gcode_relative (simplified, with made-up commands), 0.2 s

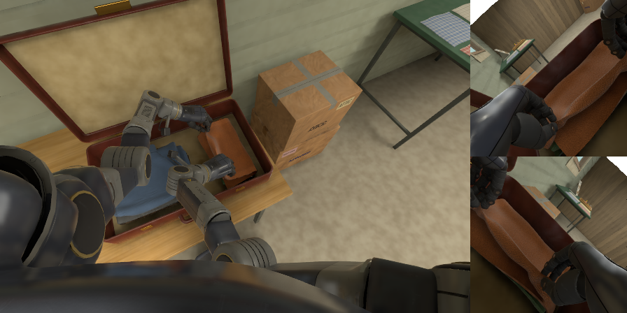R 404 125 875, 15 -12 -98, 78 -60 20, 0, tips 17 45 122, 22 61 126, 4 59 125, -13 54 122, -27 56 109. L 563 236 879, 9 -20 -98, -38 90 -22, 0, tips 17 -43 123, 21 -58 126, 4 -55 125, -13 -50 122, -27 -52 109. Base. Head 11 63. Camera 96 15 1622, 44 9 -89, 20 -98 0

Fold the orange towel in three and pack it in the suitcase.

T1 G91 G1 X-2.6 Y-1.0 Z-3.6 A0.2 B0.4 C0.0 S0.0
T2 G91 G1 X-4.5 Y1.8 Z-2.9 A0.8 B0.2 C0.0 S0.0
